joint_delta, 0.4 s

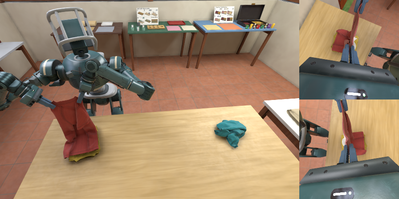R joints 79 44 -41 117 -68 95 -31, 365 -102 319, 1 59 -80, 95 25 20, 5. L joints 90 34 -51 129 -86 91 19, 336 26 320, 29 -51 -81, -95 -26 -19, 4. Torso joints 345. Base. Camera 905 343 842, -71 8 -70, 11 99 1

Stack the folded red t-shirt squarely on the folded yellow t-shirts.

R430554506583517472517502 L454499477576479468579502 B500500500
